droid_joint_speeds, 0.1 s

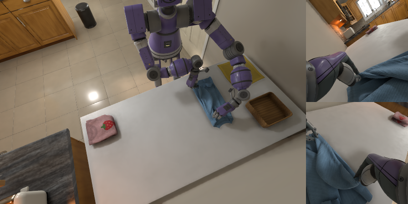R joints 56 -6 -85 96 21 -109 153, 294 171 856, -1 46 -89, 50 -77 -40, 0, tips 5 56 116, 20 35 116, 6 46 63, -11 43 56. L joints 62 43 -57 54 -55 56 88, 540 239 840, 13 -28 -95, -37 88 -31, 0, tips 15 -40 123, 17 -55 125, 7 -45 63, -10 -43 56. Torso joints 493. Base. Camera 888 -149 1833, -47 -2 -88, 13 99 -9

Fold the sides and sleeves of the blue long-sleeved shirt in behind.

[-0.02, -0.05, 0.00, -0.06, -0.03, 0.00, 0.03, 1.00, 0.000, 0.000, 0.000, 0.000, 0.000, 0.000, 0.000, 0.000, 0.000, 0.000, 0.000, 0.000, 0.00, -0.01, 0.01, -0.03, 0.01, 0.01, -0.02, 1.00, 0.000, 0.000, 0.000, 0.000, 0.000, 0.000, 0.000, 0.000, 0.000, 0.000, 0.000, 0.000, 0.000, 0.000, 0.000, 0.00]
